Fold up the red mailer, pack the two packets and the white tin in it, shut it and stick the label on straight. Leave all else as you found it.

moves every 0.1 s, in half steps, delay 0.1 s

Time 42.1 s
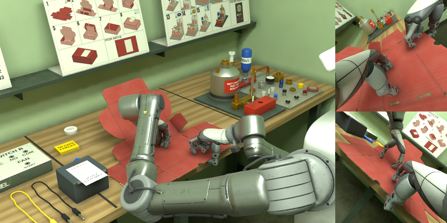C525 R526688561471594518420466549030t514518622i517581623m507547581r489543571e626703564 L488685570499600501441500419060t512487634i524411635m506411635r489411631e483664470

R466432542500516500500t501507499 Li500494501
R453448555499518499500t501508499
R444474563496518496500t502510499e443458519 Li501494500
R443506562490512487500t502510499
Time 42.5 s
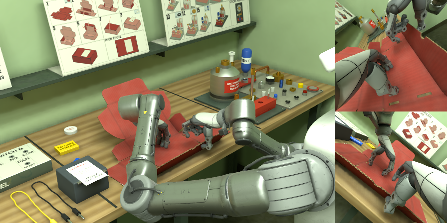C525 R519676569473594520425466557033t514515622i517582623m507547581r489543571e613695567 L488685570499600501442501419061t512487634i524411636m506411636r489411631e483664470

R447530558485506479500t502510499 Lm501498501
R457540548482502479500t502511499 Lt500501500i501495500
R470542532485500481500
R483538523492500489500t502514500 Li502496500
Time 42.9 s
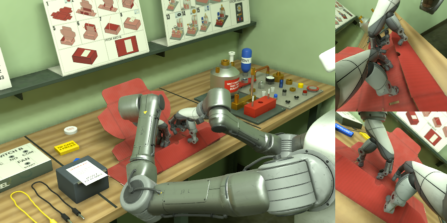C525 R509679580487599511425483564034t514514621i517582623m507547581r489543571e603688569 L488685570499600501442500419061t512487634i524410635m506410635r489411631e483664470

R493526513500500500500t503518501
R511500494511500514500t503521502
R530476476520498526500t504523502 Li502498501m501500502
R541468459522496528500t503521500
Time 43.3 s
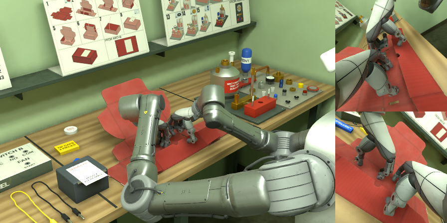C525 R508680580490599509425486565033t514515622i517582623m507547581r489543571e602687569 L488685570499600501442500418062t512487634i525409635m506410635r489411631e483664471

R550474448518494524500e550532496 Lm501499502
R553496442511490514500t501504499
R551516447504486504500t500498500 Li501497500
R531516466t499494500 Lt500499500i501498500
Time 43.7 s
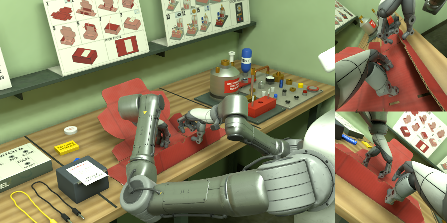C525 R517675571473594521426466558014t517534622i517582623m507547581r489543571e612694568 L488685570499600501442501419061t512488634i525410636m507411635r489411631e483664470

Rt498489501
Rt498489500
Rt499492500 Lm500499502
hold
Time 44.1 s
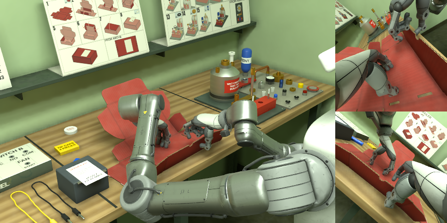C525 R521677566473594520424466556024t515524622i517582623m507547581r489543571e615697567 L488685570499600501442500419061t512488634i525410635m507411635r489411631e483664470

Li500499501
R514502514500496500500 Lt500498501
R538506541500488500500
R558508561499484501500 Lt500498500m500499501
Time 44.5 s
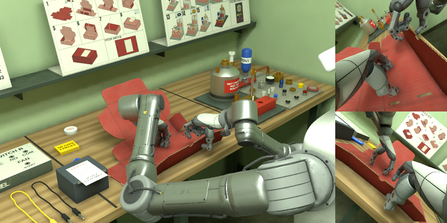C525 R522677567473594520423466555028t515520622i517582623m507547581r489543571e617697567 L488685570499600501442501419061t512488634i525410636m507411636r489411631e483664470

R563508567499484501500 Lm500500501
R559508565500484500500e602488535 Lt500493500i500502500m500502500
R556508563500484500500 Lt501489499i500505499m500503499
R535502555500478500500 Lt501488499
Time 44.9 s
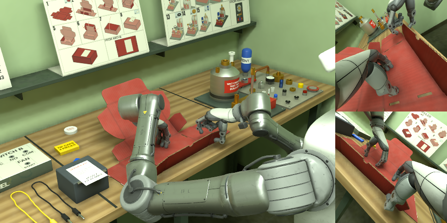C525 R535679581470594516417466545028t515520622i517582623m507547581r489543571e637696574 L488685570499600501442501419061t512488634i525411636m506411636r489411631e483664470

R500492545500468500500 Lt501489499
R470486532500458500500 Lt500492499m500501500
R456484521499450501500 Lt500496500i500504501
R452484508499448501500 Lt500498500i500503501m500500501
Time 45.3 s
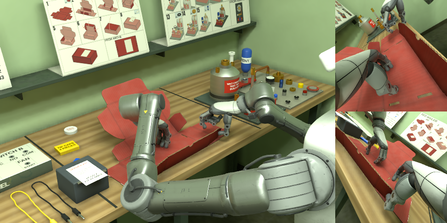C525 R536678590468594509409466524028t515520622i517582623m507547581r489543571e648688582 L488685570499600500442499419057t513485634i524411634m506413634r489411631e483663471

R451484498499446501500 Lt500499500
R451486487499444501500 Lt500499500i500502501m500499501
R451488476499444501500t500502500
R452494463500446500500 Lt499500500
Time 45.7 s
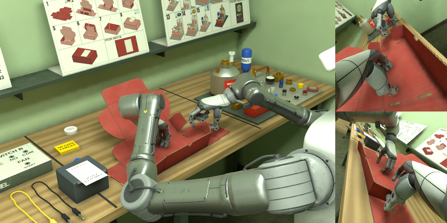C525 R527675590467594495407466486029t515519622i517582623m507547581r489543571e644675592 L488685570499600500442500419057t513485634i524411635m506413635r489411631e483663471

R457498450500446500500 Li501501500
R466504440499450501500t500502500
R478510435499456501500
R491514436500464500500
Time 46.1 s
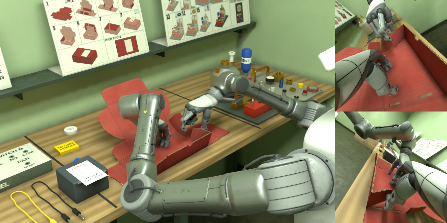C525 R518675579470594483420466451028t515520622i517582623m507547581r489543571e632668594 L488685570499600500442500419057t513485634i524411635m506413635r489411631e483663471

R502516442500474500500 Lt500501500
R506512460499486499500
hold
R497494514500506500500
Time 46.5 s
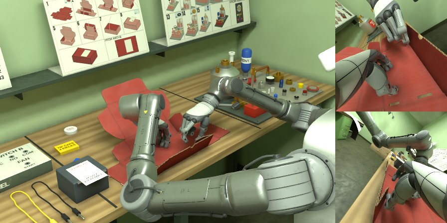C525 R518678568474594477431466436027t515521622i517582623m507547581r489543571e627670593 L488685570499600500442500419057t513485633i524411634m506413634r489411631e483664471

R494482551500516500500
R505478574500522500500 Li500501501
R525480579500524500500t500499500
R539480571500522497500
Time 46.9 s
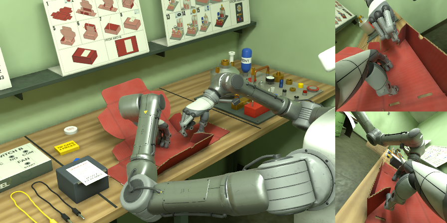C525 R518674577472594479425466443027t515521622i517582623m507547581r489543571e629667595 L488685570499600500442500419057t513485633i524411634m506413634r489411631e483664471

R543474553501518496500
R535468536504522490500
R524464524506534480500e515468516
R513462516507542473500
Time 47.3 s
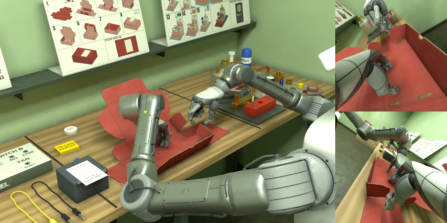C525 R527669589473595485416469456028t515520622i517582623m507547581r489543571e639663598 L488685570499600500442500419057t513485633i524411635m506413635r489411631e483664471

R507462510509544472500
R504464507509544472500
R501466507509544472500
R500472506507534479500
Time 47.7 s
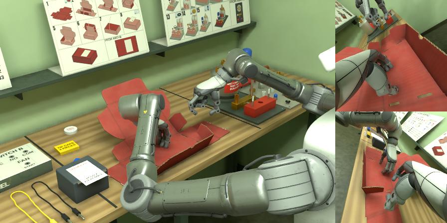C525 R530661593490599496402489485028t515520622i517582623m507547581r489543571e637653601 L488685570499600500442500419057t513485633i524411635m506413635r489411631e483664471

R500486503504516490500
hold
hold
hold
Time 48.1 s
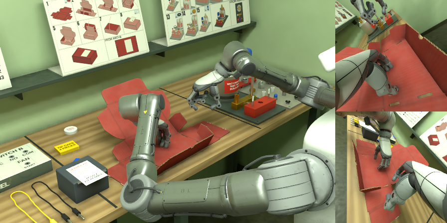C525 R531658594499600500400499500028t515520622i517582623m507547581r489543571e634648603 L488685570499600500442500419057t513485633i524411635m506413635r489411631e483664471

hold
R499500499
R497500497499500499500
hold
hold
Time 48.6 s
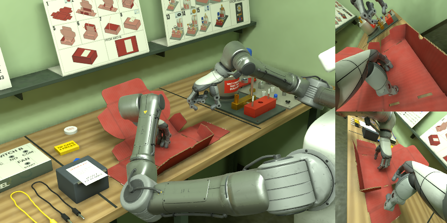C525 R530658593500600500400500500028t515520622i517582623m507547581r489543571e633648603 L488685570499600500442500419057t513485633i524411635m506413635r489411631e483664471

R499500499
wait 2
Rt499498503i500504505m500500504r500500501
Rt497490509i502513511m499501521r499498514
Rt495479511i503523511m499523544r498511542
Rt495476507i506522505m500557546r498542556
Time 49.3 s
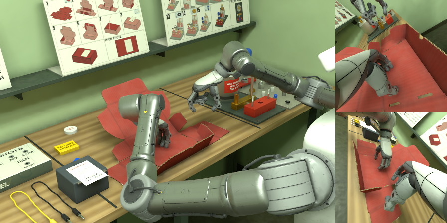C525 R530658593500600500400500500040t513513629i517593633m506547597r489541582e633647603 L488685570499600500442500419057t513485633i524411635m506413635r489411631e483664471

Rt497481501i506511501m501559528r499568540
Ri505506500m501538508r501548516
Rm501515500r502523500
Rr501511498
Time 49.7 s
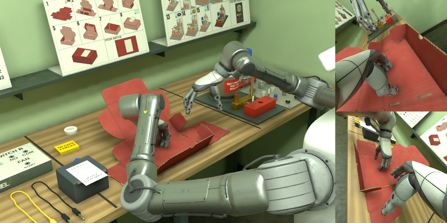C525 R530658593500600500400500500103t509491633i525612635m506609636r488604633e633647603 L488685570499600500442500419057t513485633i524411635m506413635r489411631e483664471

R497500497500504497500
R492504480497520489500m500501500
R485508462494536480500
R482508453493542476500
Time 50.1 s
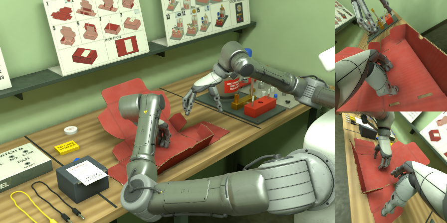C525 R530658590505600498401505510104t509490633i525611635m507612635r489613631e631647603 L488685570499600500442500419057t513485633i524411635m506413635r489411631e483664471

R482508453492544474500
R483508455492544474500e435476488
R483510457492544474500e445456493
R486518463495540477500e456444495
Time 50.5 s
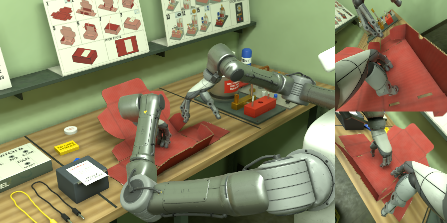C525 R527660580521597487412525541104t509490633i525611635m507613635r489613631e617643601 L488685570499600500442500419057t513485633i524411635m506413635r489411631e483664471

R487528470496532482500e473448498
R493544482496518490500e493470501
R497556494
R499558501
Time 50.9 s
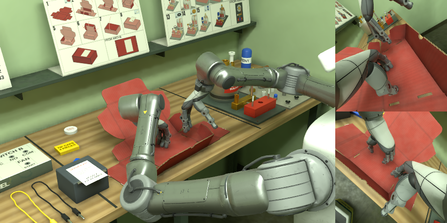C525 R525668574529593479425536556104t509490633i525611635m507613635r489613631e611633600 L488685570499600500442500419057t513485633i524411635m506413635r489411631e483664471

R496554504
R490536510
R483518517
R480510520
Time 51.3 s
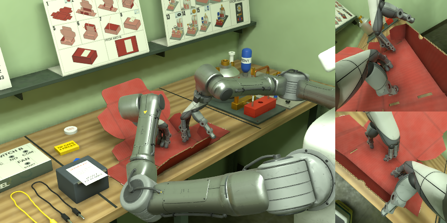C525 R523677576529593479425536556104t509490633i525611635m507613635r489613631e612638600 L488685570499600500442500419057t513485633i524411635m506413635r489411631e483664471

R481508518
R489512511
R494516506t501505502
R499518501t501507502
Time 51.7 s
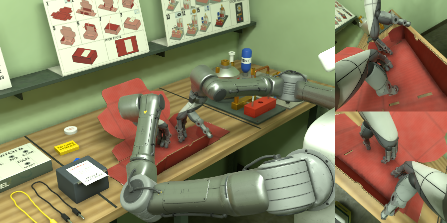C525 R520679579529593478425536556104t508485631i525611635m507613635r489613631e610639599 L488685570499600501442500419057t513485633i524411635m506413635r489411631e483664471

R500520500 L500524494
Rt501507502 L499498493t500502501i501500501m500498501r500499500
Rt501506502m500504500 L494466489494496503500t499503501i501499501m501497501r500498500
Rt501507503m500505501 L485432476497482503500t500503500
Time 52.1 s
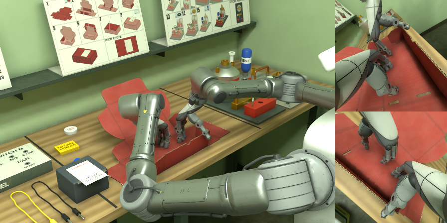C525 R520680580527594480425534556104t508487632i525611635m507608635r489613631e610640599 L488684569499600499442498419060t512487634i525411636m506411636r489411631e483663471

Rt501509503i500502499m500507501 L476412459499466501500i500499500
Rt501511503m500508501 L471414453499460501500
Rt502512503m500508500 L466424452499458501500
Rm500508500 L459442453497452500500
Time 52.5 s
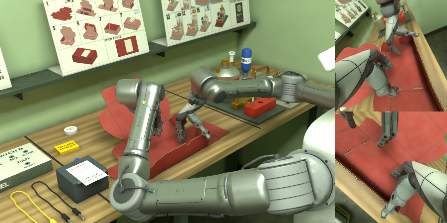C525 R520680579528594480425534556104t509488632i525608636m506610635r489613631e610640599 L482666561498600498464497407063t512489634i525410636m507410636r489409631e477658465

Rt501509503m500509500 L451458453496448499500
L445474453494446500500e487494470
R504518499497502497500m500510500 L441486451493442501500
Rt501508502m500511499 L441492454493442501500
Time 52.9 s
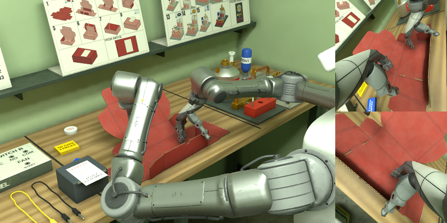C525 R520680579527594480425534556100t509493634i525608636m506609636r489613631e610640599 L471658550500600495504495400063t512489634i525410636m507410636r489409631e473655456

L447494457493448501500
Rt500503500m500512499 L468498473494468503500
Rt500501500m500513499 L489500491497488503500
Rm500514499
